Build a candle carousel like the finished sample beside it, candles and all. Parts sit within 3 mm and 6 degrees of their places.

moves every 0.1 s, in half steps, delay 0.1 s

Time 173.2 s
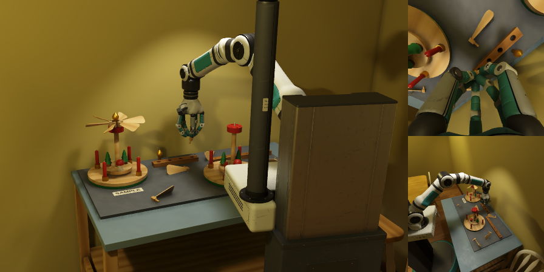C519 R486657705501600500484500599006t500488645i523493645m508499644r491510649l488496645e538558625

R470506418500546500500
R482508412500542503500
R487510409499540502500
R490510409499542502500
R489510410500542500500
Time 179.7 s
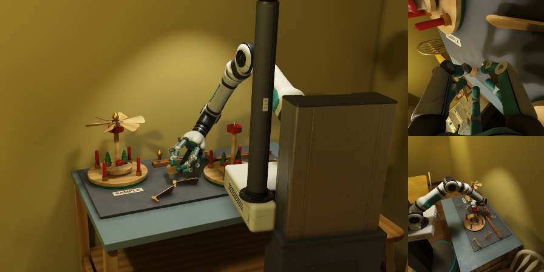C519 R479673663453564439587521455040t500472647i526492647m516523647r483523646l474491646e542565633

R478438482
R477450478
R483466483
R492482491
hold
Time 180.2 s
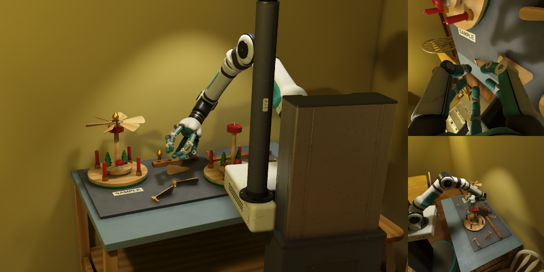C519 R475660661454564439587521455040t500472647i526492647m516523647r483523646l474491646e542557627

hold
hold
hold
R508504515509498492500t500496500i503499500m502503500r498502500l497499500
R519508537522496482500i504499500r498503500l496499500
R530514567538494469500
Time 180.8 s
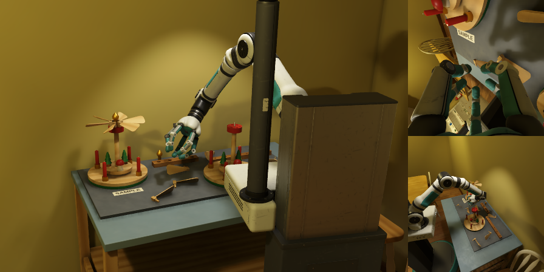C519 R475660663457569442588519457043t500471647i528491647m517524646r482524646l472491646e541557627

R541520591550494458500i502499500
R548524605557494453500
R549524610561492452500
R550524612562492450500
R550524612562492453500
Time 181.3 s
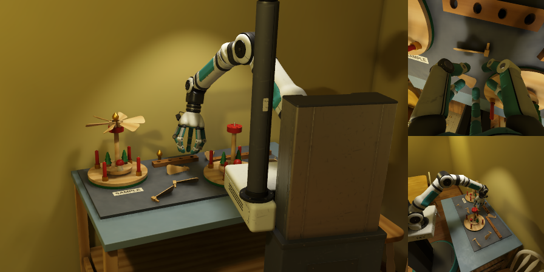C519 R488667690494598481595500468047t500468647i530490647m518526647r481526646l470490646e539556625

R549524610561492454500
R545522602559492458500
R534516578547492469500
R522508552532494480500
R512502526516496490500
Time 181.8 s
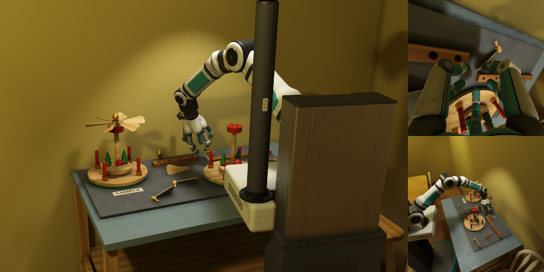C519 R500673717528592528593481470047t500468647i530490647m518526647r481526646l470490646e532563626

hold
hold
hold
hold
R506508502501500498500t500504500i497501500m498497500r502498500l503501500
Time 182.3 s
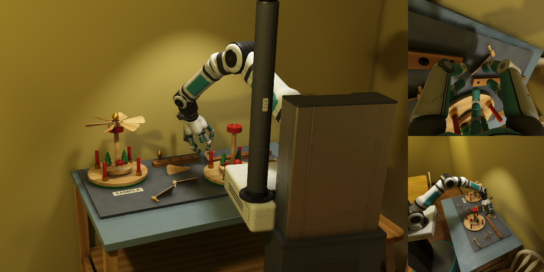C519 R500673719530590532593480470047t500468647i530490647m518526647r481526646l470490646e532564627

R511522506501502498500t500505500i495502500m497496500r503497500l504501500
R515536513t500505500m497496500
R517542514t500505500i495502500m497496500r502496500l504501500
R515534510t500505500i495501500m497496500r502496500l504501500
R511520506t500505500i495501500m497496500r502496500l504501500
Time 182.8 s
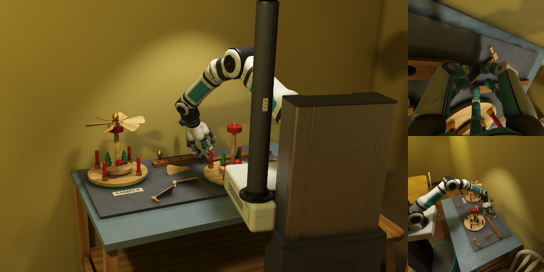C519 R503682722531590532593479469036t500475647i525492647m515521647r484522646l474492646e531569630

R506506502t500505500i495501500m497496500r503496500l504501500
R503502500t500505500i495502500m497496500r503496500l504501500
Rt500505500i495502500m497496500r503496500l504501500
Rt500505500i495502500m497495500r503496500l504502500
Rt500505500i495502500m497495500r503496500l504502500
